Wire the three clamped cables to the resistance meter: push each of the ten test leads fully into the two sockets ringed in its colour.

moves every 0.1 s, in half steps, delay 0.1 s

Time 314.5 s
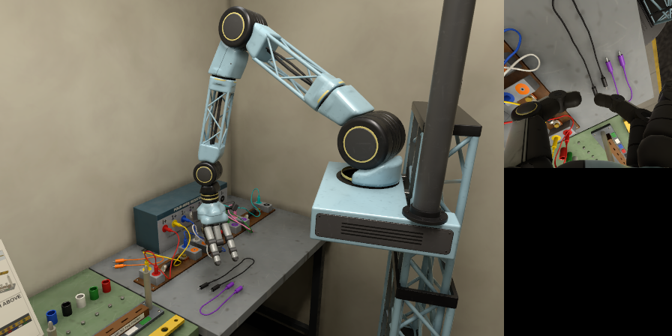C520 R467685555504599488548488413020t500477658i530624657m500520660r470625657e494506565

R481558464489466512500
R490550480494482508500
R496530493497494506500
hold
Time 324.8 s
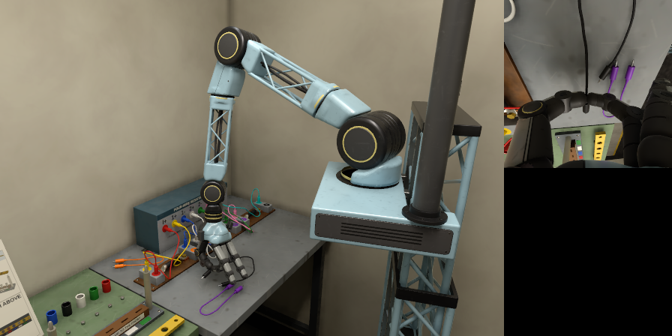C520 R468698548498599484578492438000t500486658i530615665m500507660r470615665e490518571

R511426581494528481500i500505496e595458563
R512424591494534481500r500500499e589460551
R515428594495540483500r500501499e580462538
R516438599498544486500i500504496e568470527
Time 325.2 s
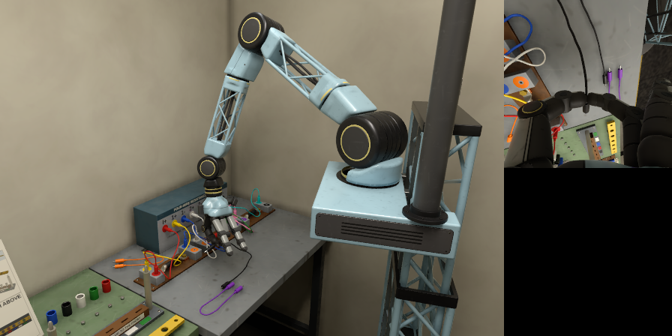C520 R471681566507598479560479423000t500486658i530616664m500507660r470615665e508508581

R519454604499546487500i500504497r500502499e554482524
R521470610501546489500r500501499
R521484613502546493500
R521494613503548494500
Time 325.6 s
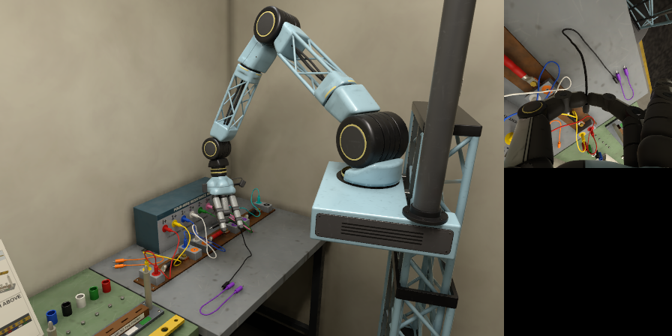C520 R475672585508597476534475409000t500486658i530617663m500507660r470617663e521503587

R523498612504548499500
R521500610504548502500
R523502612504548507500
R524504610504548510500
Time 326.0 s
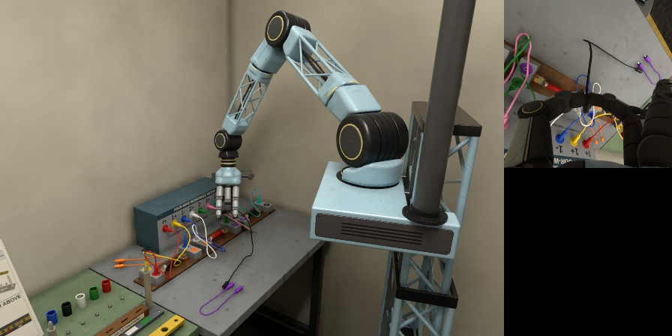C520 R479671609501597477500477403000t500486658i530619662m500507660r470617663e530506594

R524508610505546514500e560522537
R524514610505542517500
R523522609505538520500
R524532607502536523500
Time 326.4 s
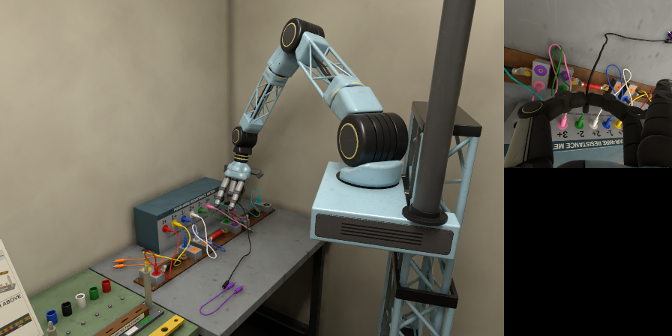C520 R484673635482597482467477409000t500486658i530619662m500507660r470617663e543511602

R522540607503530527500
R517546603506522530500
R507546594509514527500
R493544579509508525500
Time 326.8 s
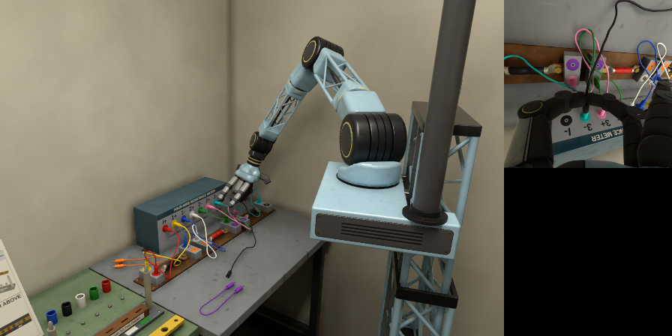C520 R488681658462592489454471416000t500486658i530619662m500507660r470617663e563526614

R476538557508502517500
R470530535
R474516516
R488506505
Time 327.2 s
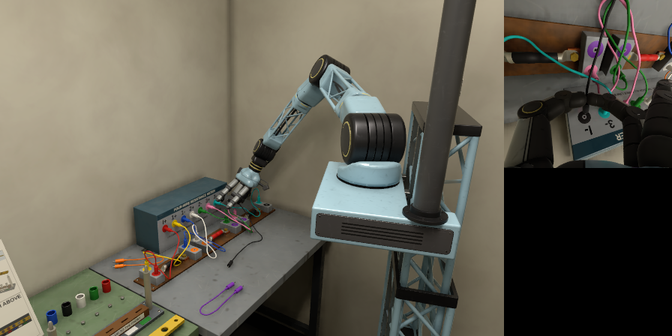C520 R484688669454588492455469416000t500485658i530619662m500507660r470617663e571542619

R497500500
Ri500501499r500499501
R497500497
Rr500498502
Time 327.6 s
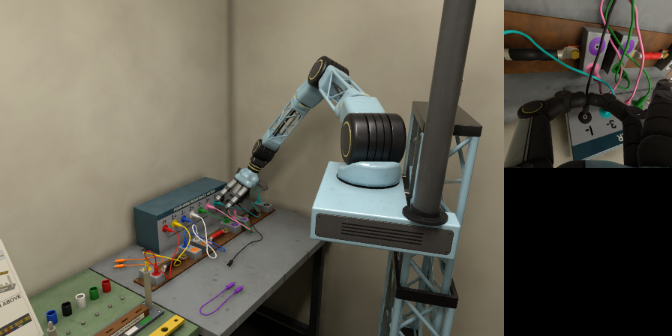C520 R483689669453588493455470416000t500485658i530619662m500507660r470617663e570543619

Ri500501499
hold
hold
R494500503504504504500
R487502506507506510500
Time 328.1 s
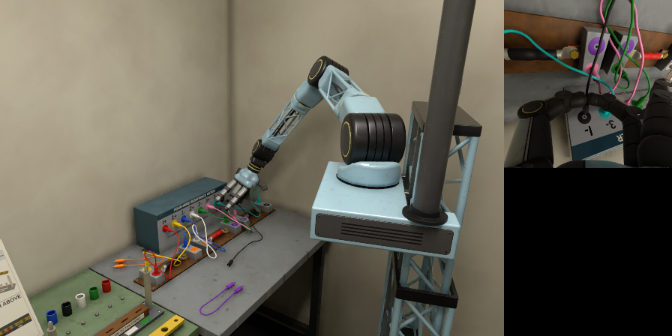C520 R483689669453588493455470416000t500486658i530616664m500507660r470615665e570543619

R485502508
R488500508
R488498505
R491498505
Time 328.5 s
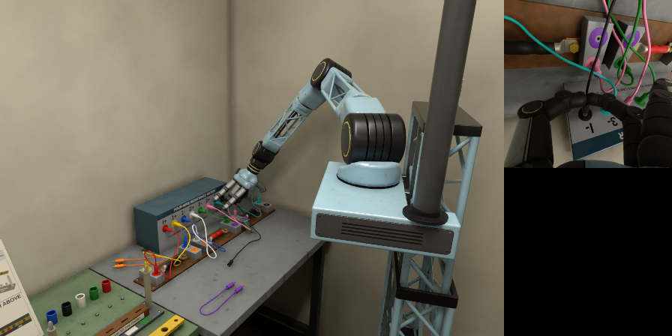C520 R480689671449586497455470416000t500485658i530616665m500507660r470615665e573545620

R494498505
R493500504t500504498i500502498m500493496r500498501
R490498501
R489496499t500505497m500492495
